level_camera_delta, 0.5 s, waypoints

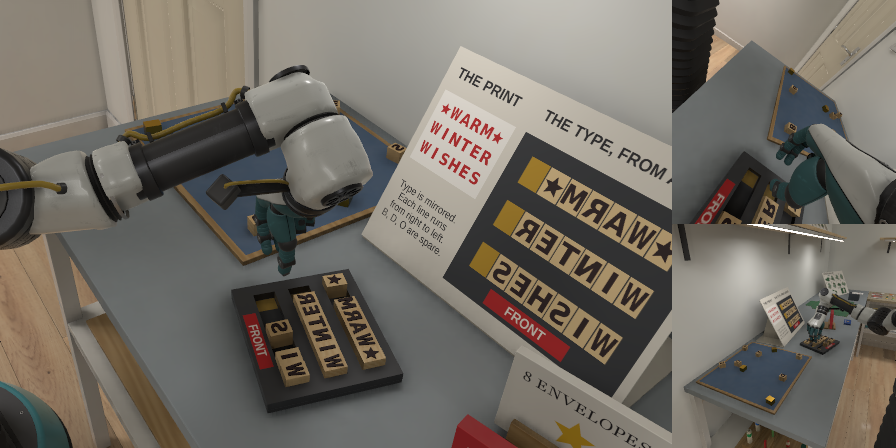R -38 557 670, 0 100 1, -37 -1 93, 28, tips 15 25 125, 24 68 126, 6 68 125, -10 40 66, -22 40 60. Base. Camera 635, 4 60 80, 100 -6 0

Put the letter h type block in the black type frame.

R499499502499500500499t500500500i500499500m500500500r500500500l500500500 B528550526
